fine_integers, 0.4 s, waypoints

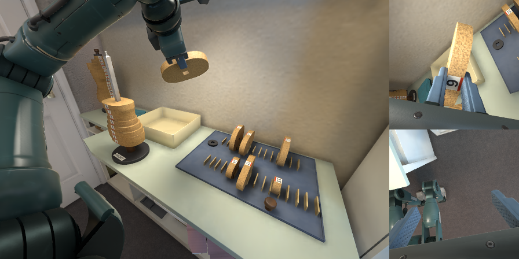R 300 -358 222, 0 0 -100, 0 -100 0, 110. L 448 328 411, 75 32 -57, -36 -53 -77, 21. Base. Head 34 28. Camera 105 51 426, 73 50 -47, 56 -83 0
30046,-35824,22172,31411,-11,-8,11000,44836,32831,41078,-21235,9190,-8317,2111,0,0,0,5960,4903

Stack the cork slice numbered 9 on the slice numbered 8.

30046,-35828,22171,31404,-11,-9,11000,40540,45963,46212,-16627,11054,-10428,1603,1,0,0,5988,4903
